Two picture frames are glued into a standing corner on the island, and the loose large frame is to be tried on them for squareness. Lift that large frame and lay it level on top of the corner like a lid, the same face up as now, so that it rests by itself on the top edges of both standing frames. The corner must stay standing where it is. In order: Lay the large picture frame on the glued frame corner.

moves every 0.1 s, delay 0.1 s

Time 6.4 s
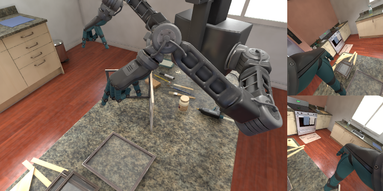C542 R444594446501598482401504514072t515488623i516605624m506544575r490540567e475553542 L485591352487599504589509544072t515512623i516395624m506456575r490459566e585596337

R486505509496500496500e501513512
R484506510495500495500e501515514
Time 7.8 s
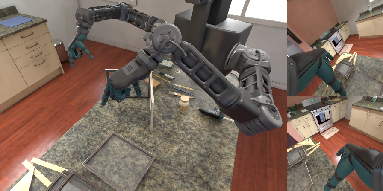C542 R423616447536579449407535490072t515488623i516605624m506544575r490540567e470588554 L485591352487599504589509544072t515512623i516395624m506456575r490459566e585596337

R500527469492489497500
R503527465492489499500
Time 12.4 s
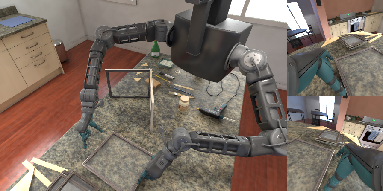C542 R437691382533592478445500417072t515488623i516605624m506544575r490540567e448603491 L505687338467592521554500584072t515512623i516395624m506456575r490459566e626639343

R500508500 L502518499
L500506500
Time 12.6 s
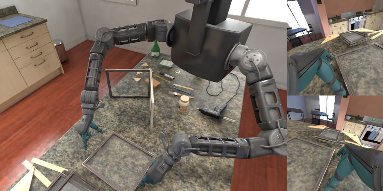C542 R438693382533592478445500417072t515488623i516605624m506544575r490540567e448605490 L506693337467592521554500584072t515512623i516395624m506456575r490459566e627641344

hold
hold
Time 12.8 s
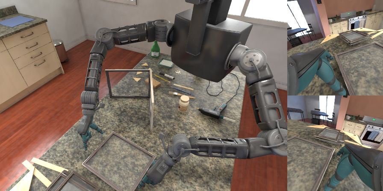C542 R437694382532592478444500417072t515488623i516605624m506544575r490540567e448605490 L506694337467592521554500584072t515512623i516395624m506456575r490459566e627642344

R501507499 L501506498
R501514498 L502513496
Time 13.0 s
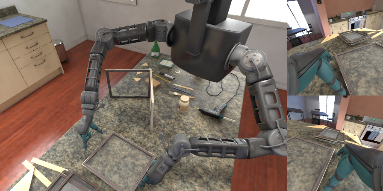C542 R437694382532592478444499417072t515488623i516605624m506544575r490540567e448605490 L506694337467592521554500584072t515512623i516395624m506456575r490459566e627642344

R501517498 L502517497
R501516498 L501517498
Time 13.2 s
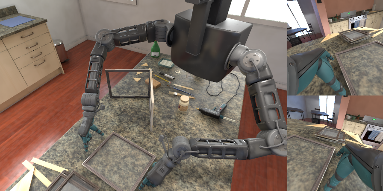C542 R438698382532592478445500417072t515488623i516605624m506544575r490540567e449607489 L506697336467592521554500584072t515512623i516395624m506456575r490459566e627642345

R500513499 L500514499
R500511500 L500510499
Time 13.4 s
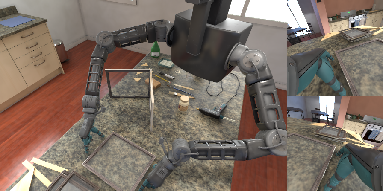C542 R438701381532592478445500417072t515488623i516605624m506544575r490540567e449609488 L506701336467592521554500584072t515512623i516395624m506456575r490459566e627644346

R500509500 L500509500
R500510501 L500509501
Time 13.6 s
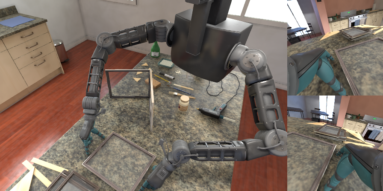C542 R438702381532592478444499417073t515487623i516605624m506544575r490540567e450611487 L506703336467592521554500584072t515512623i516395624m506456575r490459566e627644346

R501510502 L501508501
Rt499504501 L502507502500500500500
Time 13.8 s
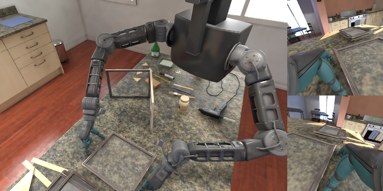C542 R437703381532592477444499417075t516484622i517605624m506544575r490540567e450611487 L506703335467592521554500584074t515515622i516395624m506456575r490459566e626645347

Rt498505502i498501500 Lt499497501
Rt498506502 Lt499496501
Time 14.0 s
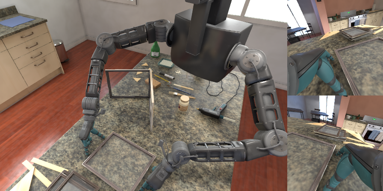C542 R437703381532592477444499417076t517484622i517605624m506544575r490540567e450611487 L506704335466592521554500584075t516515622i516395624m506456575r490459566e626645347

R503509503t497507502 L502506503i499499500
R507504501t497508502i497501499 L498503505t499495502
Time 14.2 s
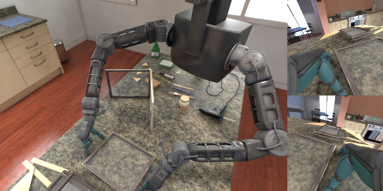C542 R437703380532592477444499417076t516484622i516605624m506544575r490540567e450611487 L506703335466592521554500584075t516515622i516395624m506456575r490459566e626645347

R510500499t497509503 L494500508t499494502
R511500496 L492500509t500494502
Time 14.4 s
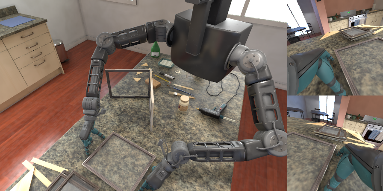C542 R438702380532592478444499417073t514486622i514605624m506544575r490540567e450611486 L505703336467592522554500584074t514514622i515395624m506456575r490459566e626645347

R510501495t501507502i500502499 L493500506
R509502495 L494501504
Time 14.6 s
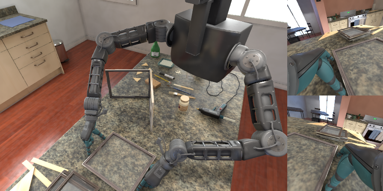C542 R440702379532592478444500417069t513490623i513603624m506544575r490540567e450610485 L503703338467592522554500584070t514511623i515395624m506456575r490459566e624646347

R507502497t501503501i501504499e501496496 L494501504i500498499
R505500499t502502501i501505498 L496499504t502498501
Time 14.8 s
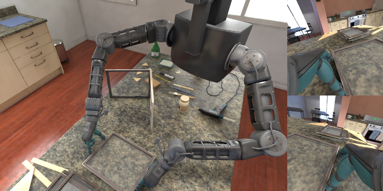C542 R441702378532592478444500417068t512490623i513603624m506544575r490540567e450609485 L502703338467592521554500584071t512512623i514396624m506456575r490459566e623646347

R504496499t504501501 L498495504t504497501
R503488498t506500501i503504499 L498487503t506498501i502497499
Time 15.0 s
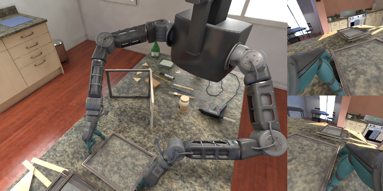C542 R442702379532592479444500417067t511492624i513604624m506544575r490540567e450608484 L502703339467592521554500584070t511511623i513396624m506456575r490459566e622646347

R502478498499501500500t507499500 L497477501500501501500e500491493
R502468499499502500500t508498500i504505499 L496467499500502501500t507499501i503496499e500486490
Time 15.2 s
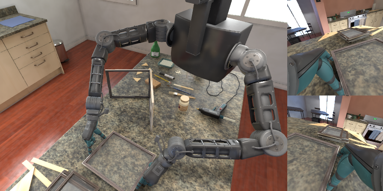C542 R442699379532592478444500417067t511492624i513605624m506544575r490540567e450607485 L502700339467592521554500584070t511511623i513396624m506456575r490459566e623646347

R505460500499503500500t508497500 L495460497500504501500t508499501e500484489
R508454503499506500500t508496499i503502499 L493453494500507501500i504497499e498481487
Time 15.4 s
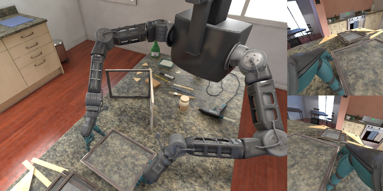C542 R442692379532592477443500418069t512492624i514607623m506544575r490540567e449604487 L502692338467592521556500583070t511510623i514394624m506456575r490459566e623643345

R511450505500510499500t509496499i504502500 L492450490500509500500t509501500e496478486
R515449506500513499500t509496499 L489449487501513500500t510501500
